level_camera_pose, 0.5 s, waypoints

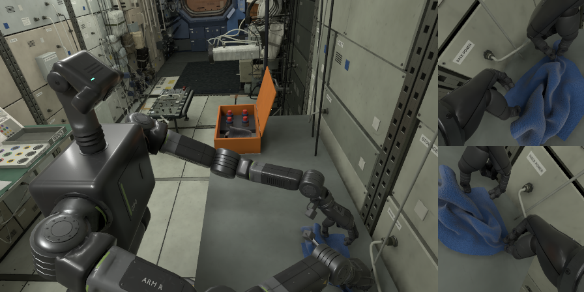R 320 779 412, 4 100 1, 94 -4 35, 0, tips 14 33 125, 25 47 124, 7 48 126, -10 43 56, -22 42 51. L 343 767 561, 1 100 0, -89 1 46, 46, tips 15 -16 124, 23 -77 125, 7 -77 125, -10 -40 66, -21 -39 60. Base. Camera 797, -4 55 84, 100 7 0
R580695353504600501594496535000t500500500i500500500m500500500r500500500l500500500 L586692390501600500411501546046t500500500i500500500m500500500r500500500l500500500 B500500500

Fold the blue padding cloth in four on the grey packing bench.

R580696353504600501594496535000t504529489i495490496m497488493r500499500 L586693390501600500411501546046t500499500
